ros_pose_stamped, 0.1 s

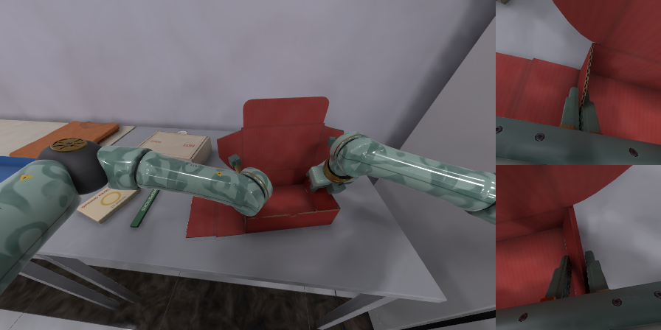R 566 -222 52, 39 -1 -92, 12 -99 6, 21. L 551 16 34, 61 8 -79, 13 -99 0, 2. Base. Head 0 40. Camera 211 0 444, 77 0 -64, 0 -100 0
right_pose: {position: {x: 0.5658, y: -0.2223, z: 0.0523}, orientation: {x: 0.978, y: 0.063, z: 0.199, w: 0.020}}
right_gripper: {position: 0.0214}
left_pose: {position: {x: 0.5509, y: 0.0159, z: 0.0342}, orientation: {x: -0.944, y: -0.064, z: -0.324, w: 0.022}}
left_gripper: {position: 0.0022}
base: {forward: 0.0000, left: 0.0000, turn_left: 0.000}
head: {pan: -0.001, tilt: 0.701}

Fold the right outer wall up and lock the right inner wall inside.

right_pose: {position: {x: 0.5656, y: -0.2285, z: 0.0422}, orientation: {x: 0.976, y: 0.073, z: 0.195, w: 0.070}}
right_gripper: {position: 0.0148}
left_pose: {position: {x: 0.5521, y: 0.0155, z: 0.0236}, orientation: {x: -0.947, y: -0.059, z: -0.316, w: 0.018}}
left_gripper: {position: 0.0000}
